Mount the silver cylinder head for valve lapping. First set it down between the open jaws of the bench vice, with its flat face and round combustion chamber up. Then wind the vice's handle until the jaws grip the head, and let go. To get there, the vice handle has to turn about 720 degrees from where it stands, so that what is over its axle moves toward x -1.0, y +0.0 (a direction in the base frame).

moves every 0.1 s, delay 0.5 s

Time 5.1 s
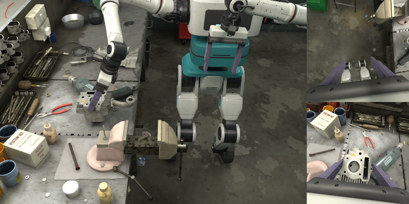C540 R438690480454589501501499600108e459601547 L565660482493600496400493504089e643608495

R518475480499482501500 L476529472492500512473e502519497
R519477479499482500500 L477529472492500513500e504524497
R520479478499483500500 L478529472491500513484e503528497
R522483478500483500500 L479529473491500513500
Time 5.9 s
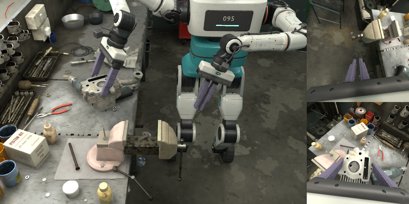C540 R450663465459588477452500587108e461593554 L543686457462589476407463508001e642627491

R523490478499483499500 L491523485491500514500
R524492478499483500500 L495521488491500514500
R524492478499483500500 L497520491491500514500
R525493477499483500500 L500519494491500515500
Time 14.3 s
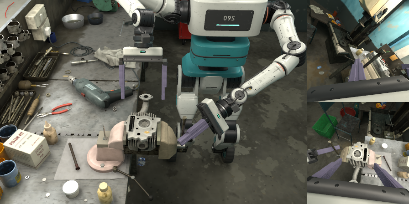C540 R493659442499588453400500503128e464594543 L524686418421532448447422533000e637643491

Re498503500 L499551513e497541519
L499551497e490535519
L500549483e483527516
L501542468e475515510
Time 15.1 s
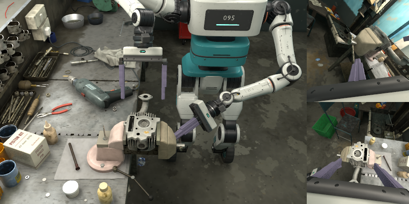C540 R492659442499588453400500503128e464595543 L521712442419530449449421534000e645674501

L517466458
L514461467
L510457474
L506454481
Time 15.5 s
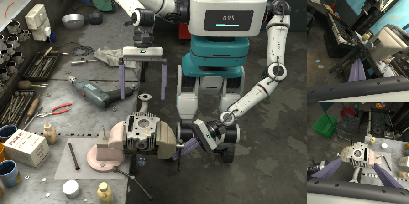C540 R492659442499588453400500503128e464595543 L520722426418530452450421535000e631676504

L500451487
L492448500
L486446515
L486453533
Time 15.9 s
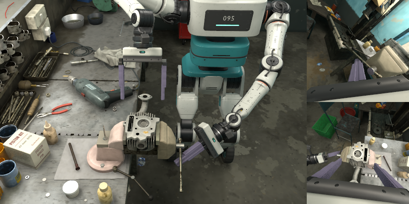C540 R492659442499588453400500503128e464595543 L522711412419532452449421534000e623663499

L489470550
L491489557
L493504557
L494520551e515527503
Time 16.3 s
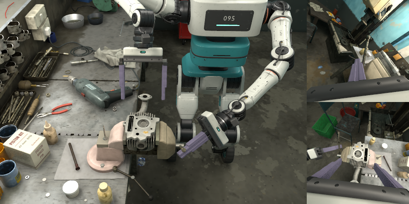C540 R493659442499588453400500503128e464595543 L523693410420532449447422533000e629650493

L495533543e508536506
L496544531e504545510
L498550517e500549514
L499550500e494546517
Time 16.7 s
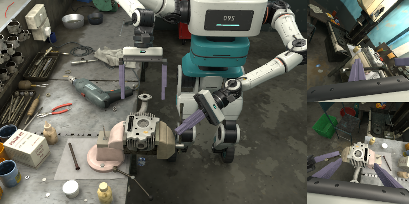C540 R493659442499588453400500503128e464595543 L522685429421532448447422533000e641640490

L500547485e488540518
L501538469500500500500e481530516
L502528458
L503515457
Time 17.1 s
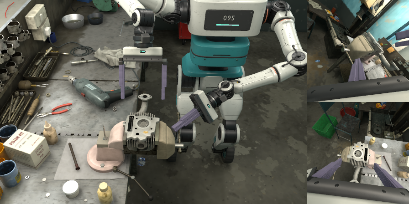C540 R492659442499588453400500503128e464595543 L520701443420531448448422534000e645655493

L503505461
L504500468
L505498472
L505496474
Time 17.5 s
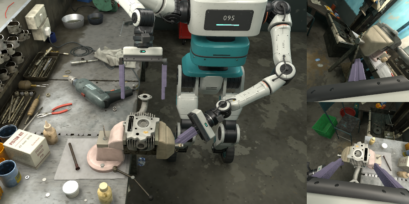C540 R492659442499588453400500503128e464595543 L519719435419530450449421535000e639673501

L505496477
L506496479
hold
hold
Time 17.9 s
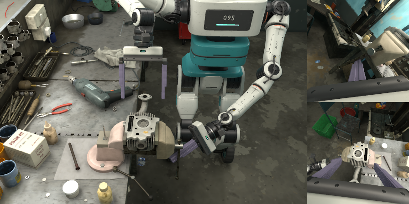C540 R492659443499588453400500503128e464595543 L518721423418530451450421535000e626675504

hold
L508497494
L510497507
L522493517
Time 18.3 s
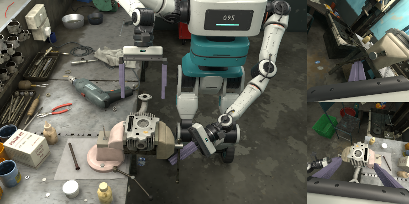C540 R492659443499588453400500503128e464595543 L517721421418531452450421535000e620673505

L531489522499500500540
L535489521500500500540
L537489520500501500540
L533489517500501501540
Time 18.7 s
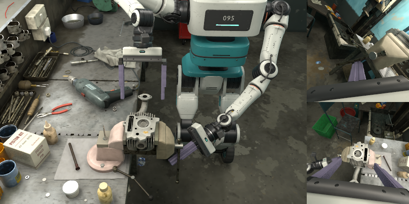C540 R492659442499588453400501503128e464595543 L517721421419531450449421534000e621674505

L525490512500500501540
L514494507500500500540
L505498502500501500540
L501499500500501500540
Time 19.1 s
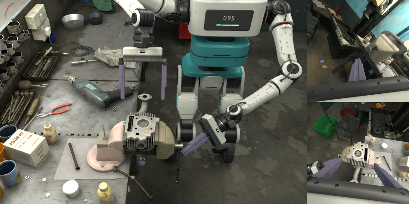C540 R492659442499588453400501503128e464595543 L531717430420531448448422534000e645671499

L500499500500500500540
L500499500500500500540
L499500500500500500540
L500500500500500500540
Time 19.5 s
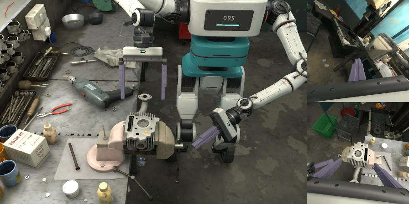C540 R492659442499588453400500503128e464595543 L541714435420531449448422534006e659669499

L500500500500500500531
hold
hold
hold
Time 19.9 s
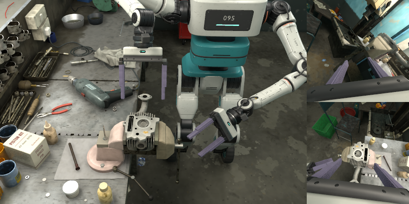C540 R492659442499588453400500503128e464595543 L541714435420531449448421534088e659668499

hold
L499500499
hold
hold
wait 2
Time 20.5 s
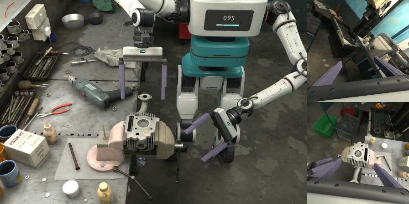C540 R492659442499588453400500503128e464595543 L541714435420531449448421534127e659668499

hold
hold
hold
hold
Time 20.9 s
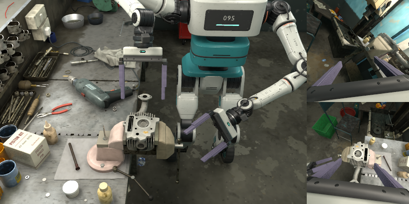C540 R492659442499588453400500503128e464595543 L541714434420531449448421534127e659668499

hold
hold
hold
hold
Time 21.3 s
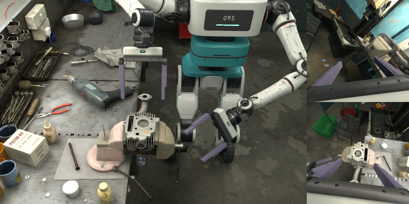C540 R492659442499588453400500503128e464595543 L541714434420531449448421534127e659668499

hold
hold
hold
hold
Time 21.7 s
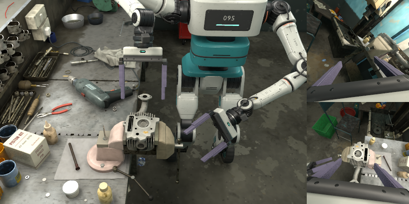C540 R492659442499588453400500503128e464595543 L541714434420531449448421534127e659668499

done
